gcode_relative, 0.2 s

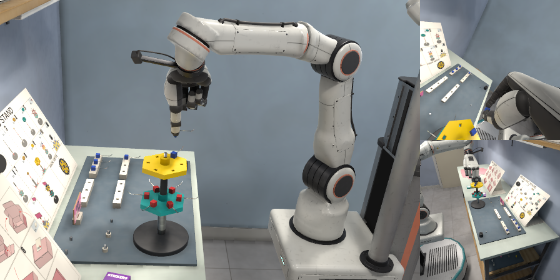R 510 57 296, 0 -4 -100, -2 -100 4, 0, tips 21 52 177, 23 81 178, 9 64 89, -14 60 80, -31 59 72. Base. Camera 543 1111 721, -11 -91 -40, -99 8 9

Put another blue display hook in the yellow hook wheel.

G91 G1 X-7.7 Y39.4 Z10.9
